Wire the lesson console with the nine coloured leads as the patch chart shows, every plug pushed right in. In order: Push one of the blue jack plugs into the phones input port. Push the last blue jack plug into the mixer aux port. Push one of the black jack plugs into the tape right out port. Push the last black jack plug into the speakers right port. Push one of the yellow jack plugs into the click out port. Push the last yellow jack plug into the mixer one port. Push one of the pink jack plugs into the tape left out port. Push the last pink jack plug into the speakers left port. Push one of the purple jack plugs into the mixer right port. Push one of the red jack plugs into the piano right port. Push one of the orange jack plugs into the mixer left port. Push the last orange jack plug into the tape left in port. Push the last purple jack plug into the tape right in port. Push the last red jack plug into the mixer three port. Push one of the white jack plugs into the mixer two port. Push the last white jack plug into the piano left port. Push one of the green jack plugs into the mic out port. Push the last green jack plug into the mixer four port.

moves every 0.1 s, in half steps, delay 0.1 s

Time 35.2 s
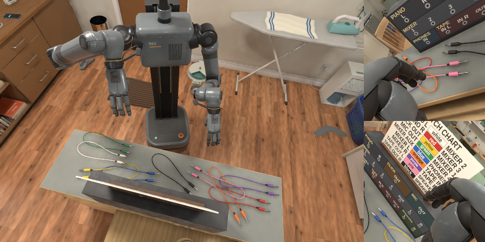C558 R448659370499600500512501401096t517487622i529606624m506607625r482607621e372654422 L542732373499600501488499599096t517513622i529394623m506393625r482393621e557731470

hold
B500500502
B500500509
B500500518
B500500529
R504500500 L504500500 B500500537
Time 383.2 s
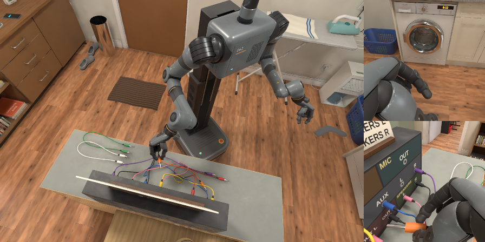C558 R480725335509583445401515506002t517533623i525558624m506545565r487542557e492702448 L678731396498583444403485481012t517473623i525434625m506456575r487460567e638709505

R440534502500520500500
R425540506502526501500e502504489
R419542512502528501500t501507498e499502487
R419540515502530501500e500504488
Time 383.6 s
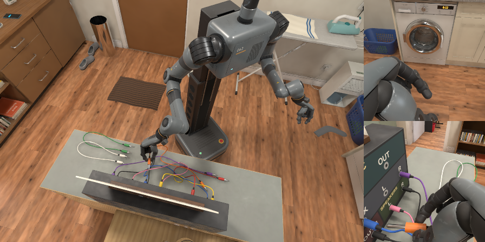C558 R465733335500584445404515523002t517533623i525558624m506545565r487542557e492703446 L678731396498583444403485481012t517473623i525434625m506456575r487460567e638709505

R425536513502528501500t501508498i500492498m500500499e499506483
R435532506502524501500t501509498i499491497e498506477
R452526490502518501500t501511497i499489496r500501499e497508467
R471520474502512501500t501509497i499491496m500500499e497508457
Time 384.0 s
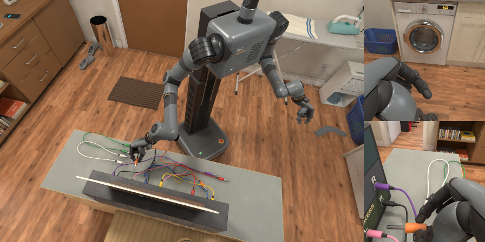C558 R450741336490584447410515540001t517534623i524558625m506545564r486542557e492705441 L677731396498583444403485481012t517473623i525434625m506456575r487460567e638709505

R486516463502508501500t502510497i499490496e494508453
R495512459503504499500t502506498i499495498
R501508469503502499500
R502504482m500500501r500499501
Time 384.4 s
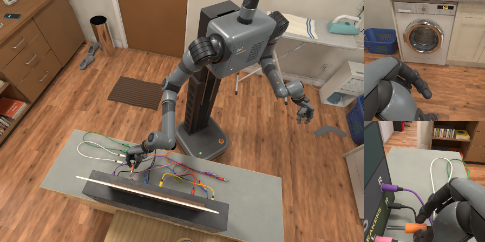C558 R448743328488585449411514544001t517534623i525558624m506545563r486543556e491706432 L677731396498583444403485481012t517473623i525434625m506456575r487460567e638709505

R501502491t502506499
hold
hold
hold
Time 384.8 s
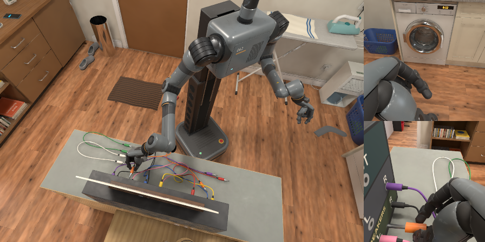C558 R448744327488585449411514544001t517534624i525558624m506545564r487542557e491706430 L677731396498583444403485481012t517473623i525434625m506456575r487460567e638709505

R499500494
R498500489
R496500481500498500500
R495500478
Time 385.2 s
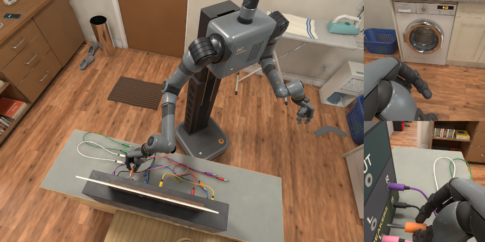C558 R448744325488585449411514544001t517534624i525558624m506545564r487542557e491706428 L678731396498583444403485481012t517473623i525434625m506456575r487460567e638709505

R494500480500498500500
R496500483
R498498489
R500498493
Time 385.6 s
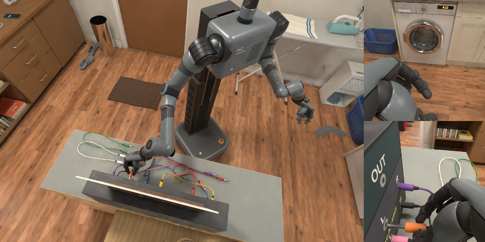C558 R447744321489585449411514543001t517534624i525558624m506545564r487542557e491706425 L677731396498583444403485481012t517473623i525434625m506456575r487460567e638709505

R499500497
hold
hold
R499500494
R498502492
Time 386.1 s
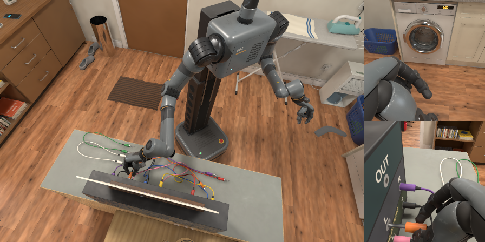C558 R447744321489585449411514543001t517534624i525558624m506545564r487542557e491706424 L677731396498583444403485481012t517473623i525434625m506456575r487460567e638709505

R498502489
R499502487
hold
hold
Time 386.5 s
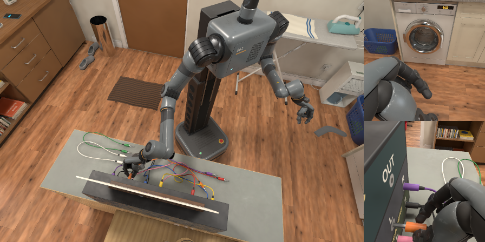C558 R446744319489585449411514543001t517534624i525558624m506545564r487542557e491706422 L677731396498583444403485481012t517473623i525434625m506456575r487460567e638709505

Rt501507498i499494498
Rt501506498i500495498
Rt501508498i499493498
R499500497t502512496i499489496
R500500496t503515495i499486495
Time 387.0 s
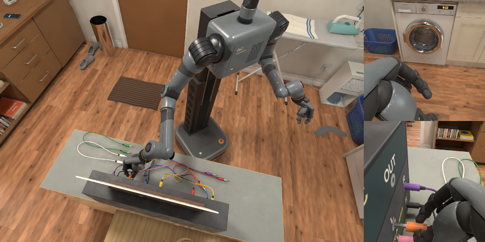C558 R446744318489585449411514543001t516534623i525558624m506545564r487542557e491706422 L677731396498583444403485481012t517473623i525434625m506456575r487460567e638709505

R500500493t503516494i499484493m500500499r500501499
R499500490t503518493i498482492
R500500486t504518493i499481492
R501500484
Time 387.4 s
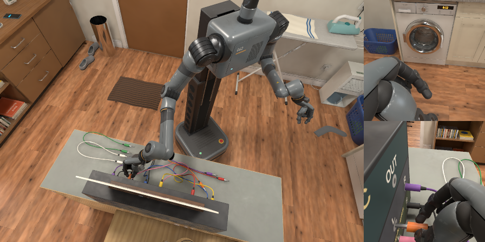C558 R446744318488585449411514543000t515536623i524558624m506545564r486543557e491706420 L677731396498583444403485481012t517473623i525434625m506456575r487460567e638709505

R501500487
hold
hold
hold
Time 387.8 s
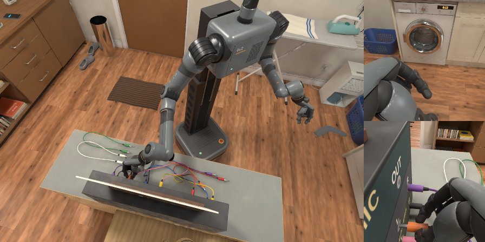C558 R446743317488585449411514543000t515536623i524558624m506545563r486543556e491706419 L677731396498583444403485481012t517473623i525434625m506456575r487460567e638709505

R501502498t505516495i499483493
R500502500t504511496i499488495
Rt501504499i500496499
Rt499500500i500501500
Rt500499500i500501500
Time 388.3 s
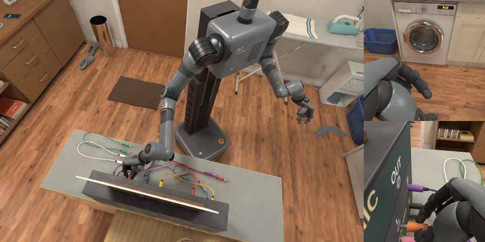C558 R446743317488585449411514543001t515535623i525560625m506545563r486543556e491706420 L678731396498583444403485481012t517473623i525434625m506456575r487460567e638709505

Rt500498500i500501500
hold
R502502501
R502502508498506496500
R502502516494512494500i500500499
R501502520493516493500e506502509
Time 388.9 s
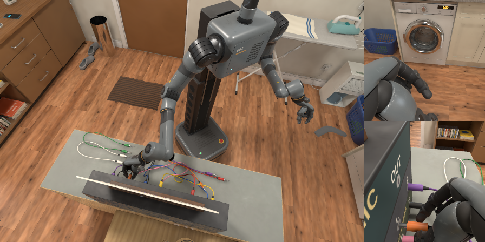C558 R446744318489585448412516545003t515533623i525561625m506545563r486543556e492707421 L677731396498583444403485481012t517473623i525434625m506456575r487460567e638709505

R500502522494516491500
R500506519495514492500
R501508513496510495500t500501499
R501504506498506496500
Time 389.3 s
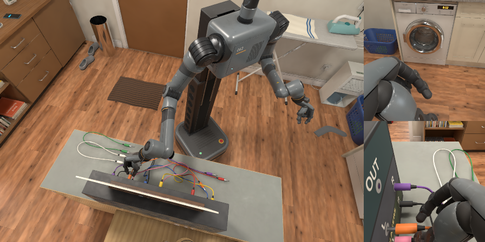C558 R446745321488583446418522553004t515533623i525561624m506545563r486543556e493707422 L678731396498583444403485481012t517473623i525434625m506456575r487460567e638708505

Rt501500500i500500501m500500502r500499502
Rt500499500
Rt501499501m500499511r500497510
Rt501502501i499495500
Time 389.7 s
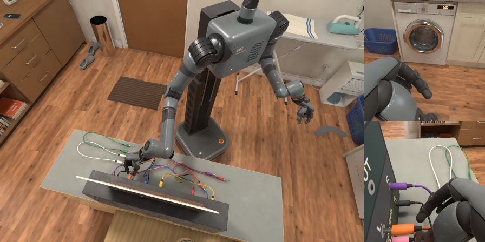C558 R446745322488583445420524555004t516533623i525561625m506545566r487542559e494707422 L678731396498583444403485481012t517473623i525434625m506456575r487460567e638708505

hold
Rt501504501i500495500
Rt501500500i500495500
Ri499495500
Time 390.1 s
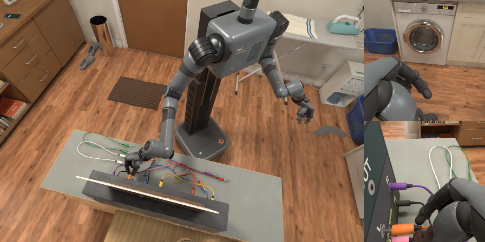C558 R446745322488583446420524555000t516535624i524556625m506544575r487540567e494707422 L678731396498583444403485481012t517473623i525434625m506456575r487460567e638708505

Rt501503499i500498499
Rt501508498i500496497m500500498r500500498
Ri500497498m500500497r500500497
Rm500500497r500500497
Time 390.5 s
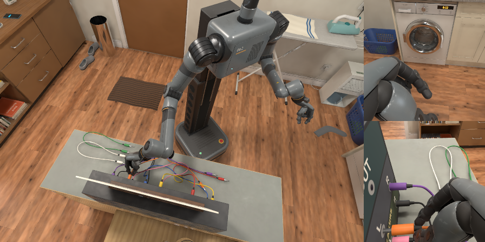C558 R446745322488583446420524555000t517536623i524554624m506544574r487540566e494707422 L677731396498583444403485481012t517473623i525434625m506456575r487460567e638708505

Ri500495499m500500497r500500497
Rt501507499i500493498m500500497r500500497
R498498499t501510497i499490496m500500497r500500497
R500498496t501511497i499489496m500500497r500500497
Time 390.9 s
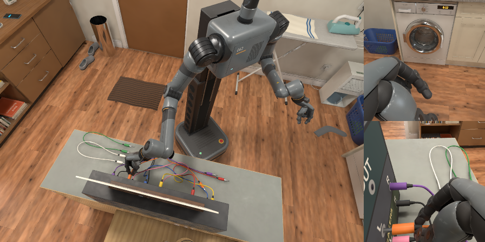C558 R446745322488583446420524555000t516536624i524554625m506544570r487540562e494707422 L678731396498583444403485481012t517473623i525434625m506456575r487460567e638708505

R502498489t502512496i499489495m500500497r500500497
R501500484i499488495m500500497r500501498
R500500481t503513495i499486494m500500497r500501498
R500500478t504515495i499484493
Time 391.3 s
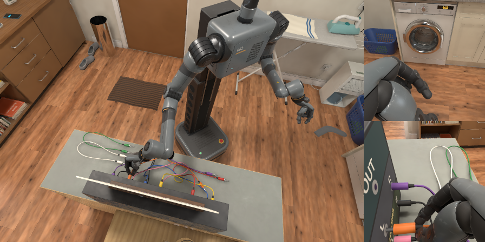C558 R446745321488583446420524555000t515538623i524554625m506544566r487541558e494707420 L677731396498583444403485481012t517473623i525434625m506456575r487460567e638708505

R500500474t504516494i498482492m500501498r500501499
R500500471t505517494i499480491
R498500473r500501499
R499500476r500501499 L499500497
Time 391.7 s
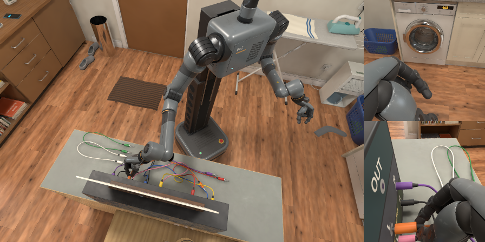C558 R446745318487583446420524556000t514540622i524555625m506545564r487542557e494707417 L677731396498583444403485481012t517473623i525434625m506456575r487460567e638708505

hold
hold
hold
hold
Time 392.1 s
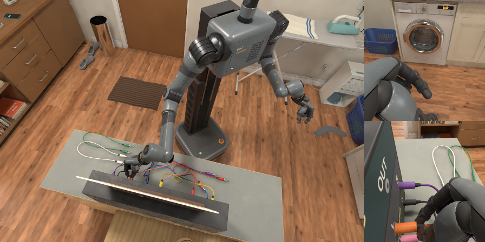C558 R446745317487583446421524556000t514540622i524555625m506545564r486543556e494707416 L678731397498583444403485481012t517473623i525434625m506456575r487460567e638708505

R500500488
R502500494t505516494 L499502494
R500500496t504509497i499487494m500499502r500499502
R503500495t503497500i500500498m500498507r500499505
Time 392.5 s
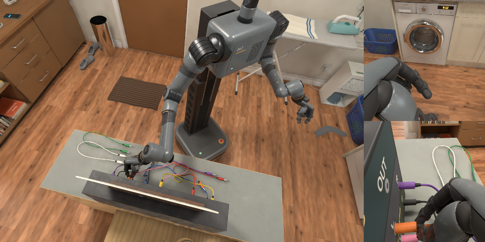C558 R446745318487583446420524555000t514540622i524555625m506545564r486543556e494707417 L677731396498583444403485481012t517473623i525434625m506456575r487460567e638709505

R503500495t503488501i501510500m500500508r500498509
Rt502487501i501511500m500501507r500499508
R501500498t502487501i501510500m500500505
R500500504t500495500i500504500r500500502 L498500499
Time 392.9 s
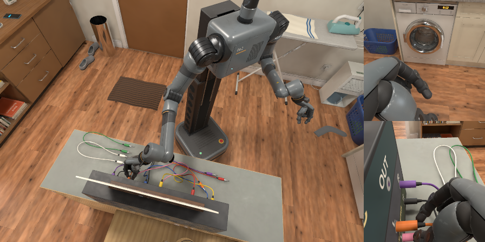C558 R447745317488583446420524555009t517529623i525565625m506544572r487540566e494707417 L678731396498583444403485481012t517473623i525434625m506456575r487460567e638709505

R499494509t500499500i500500501
R502486516t500501500i500498500m500500501
R505474525t500501500
R511464535
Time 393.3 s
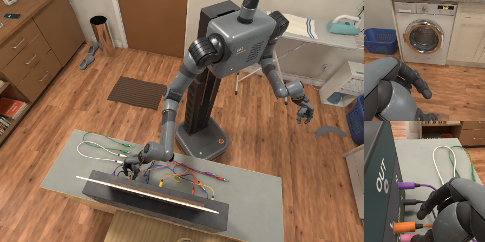C558 R447743319488583446420524554012t517526623i525566625m506544575r487540567e494707421 L677731396498583444403485481012t517473623i525434625m506456575r487460567e638709505

R526460541500496500500e498500544
R544464538501488503500 L502500501
R567472533501480503500
R584478532501474503500e514500559
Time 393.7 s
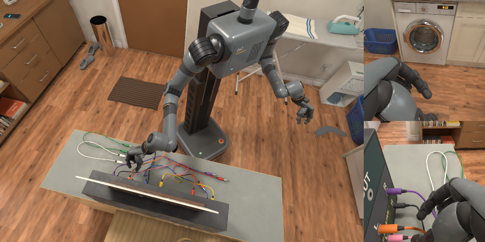C558 R454735328490583445416523550011t517527623i525565625m506544575r487540567e495708431 L677731396498583444403485481012t517473623i525434625m506456575r487460567e638709505

R593480529502468504500e505492563
R597484527502466504500e481478559
R599490521502466501500e478478550
R602498516502466501500e490484538
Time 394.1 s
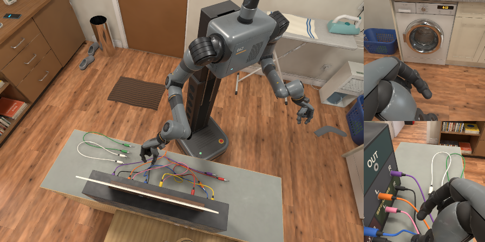C558 R474731334500583445406520529011t517527623i525565625m506544575r487540567e493705444 L678731396498583444403485481012t517473623i525434625m506456575r487460567e638709505

R604504508501464503500e499490528
R605510503502462504500e498492518
R604514501503462502500e497496508
R602518497502464501500e508504503
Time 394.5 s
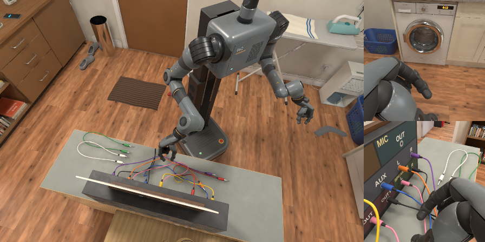C558 R494732337511584447402517507011t517527623i525565625m506544575r487540567e493703447 L677731396498583444403485481012t517473623i525434625m506456575r487460567e638709505

R594526487501464503500e513510491
R589536476501466503500e507510478
R573550461502472501500
R559562450502476501500 L500500500
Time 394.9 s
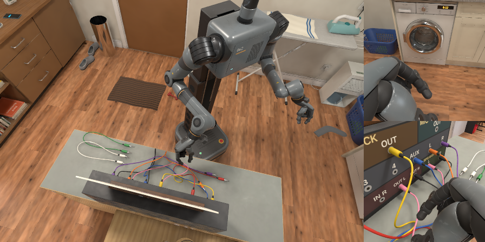C558 R518739334523585453403514479011t517527623i525565625m506544575r487540567e495706443 L677731396498583444403485481012t517473623i525434625m506456575r487460567e638709505

R546568447502480501500
R539568451500484500500
R533560467500490500500e509510463
R531550482
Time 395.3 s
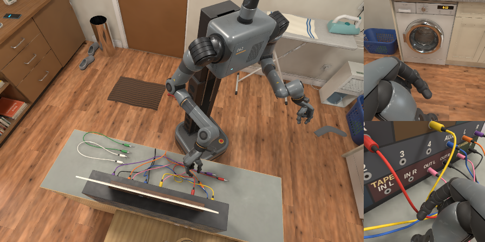C558 R528753323528586457407513466011t517527623i525565625m506544575r487540567e498709433 L677731396498583444403485481012t517473623i525434625m506456575r487460567e638709505

R522534492500498500500
R516520498
R506510502
hold
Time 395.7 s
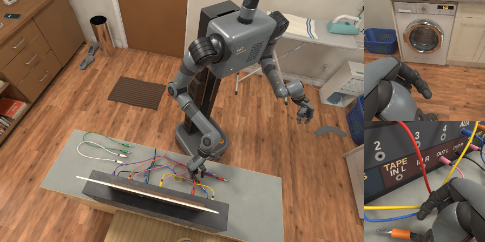C558 R532760322528586457407513465011t517527623i525565625m506544575r487540567e500710431 L677731396498583444403485481012t517473623i525434625m506456575r487460567e638709505

hold
hold
R500506496t500502500i500498500
R504512491500502500500i500499500
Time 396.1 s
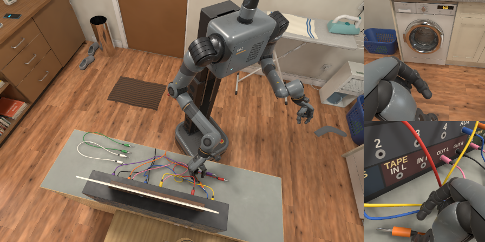C558 R532760322528586457407513465011t517527623i525565625m506544575r487540567e500710431 L677731396498583444403485481012t517473623i525434625m506456575r487460567e638709505

R509520487t500506499i500495499m500500498r500500498
R511524483498504499500t499500500i500501500m500501500r500500501
R510524485t500502499i500497499m500500499r500500499
R508520488t500500501i500500501m500500501r500500501
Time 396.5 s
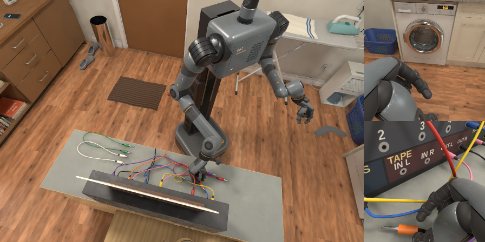C558 R534765318528585456406514467007t517530623i525563624m506544574r487540566e503711428 L677731396498583444403485481012t517473623i525434625m506456575r487460567e638709505

R505518492t500502500i500499500
R504516493t501505499i500495499m500500498r500500498
R502512497t500499500i500501500m500500501r500500501
R502508497t500498501i500502501m500500501r500500501
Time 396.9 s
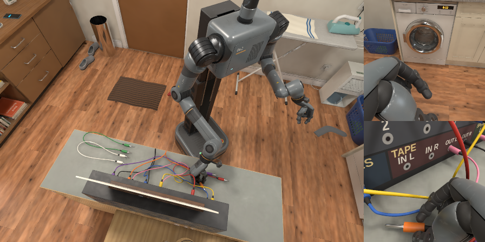C558 R535768317528585456406513467003t517532623i525560624m506544574r487540565e505712426 L677731396498583444403485481012t517473623i525434625m506456575r487460567e638709505

R501506498t499497501
Ri500503501
Rt499501501i500500501
Rt499504500i499497500
Rt500505500i500496500
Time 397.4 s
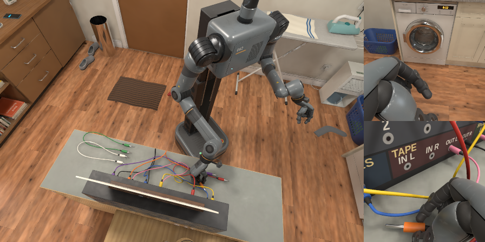C558 R535768317528585456406513467004t517532624i525561625m506544575r487540567e505712426 L677731396498583444403485481012t517473623i525434625m506456575r487460567e638709505

Rt500506500
Rt500505499i500496499m500500499r500500499
Rt500510497i499491497m500500497r500500497
Rt501514496i499487496
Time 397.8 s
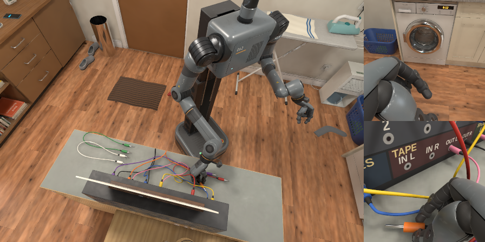C558 R535768317528585456407514467002t517533624i525559625m506544574r487540566e505712426 L677731397498583444403485481012t517473623i525434625m506456575r487460567e638709505

R498508499502500501500m500500497r500500497
Rm500500497r500500497
R498510499m500500497r500500497
Rt501514496m500500497r500500497
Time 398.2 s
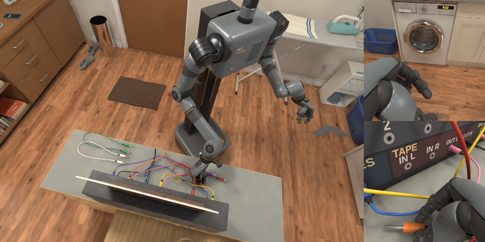C558 R536768317528585456407514467001t517534624i524558625m506544570r487540562e505712426 L677731397498583444403485481012t517473623i525434625m506456575r487460567e638709505

R498508499t501516495i499486495m500500497r500500497
R498506499t502517494i499485494m500500497
R498502499t502518494i499484494m500500497r500501497
Rt502518494m500500497
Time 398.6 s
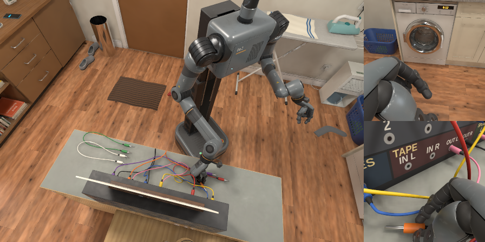C558 R536768317528585456407514467000t517534624i524558625m506544567r487541559e505712426 L678731396498583444403485481012t517473623i525434625m506456575r487460567e638709505

hold
R499500502m500501498r500501499
hold
R500500500t503515495i499486494r500501499
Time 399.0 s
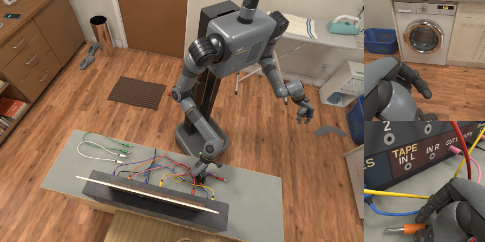C558 R535767317528585456407514467000t515535624i524558625m506545563r487542557e505712426 L677731396498583444403485481012t517473623i525434625m506456575r487460567e638709505

Rt502511497i499491496
R499498502t502509498i499492497e492498497
R498492503500502500500m500500501r500500501
R496472507500506500500
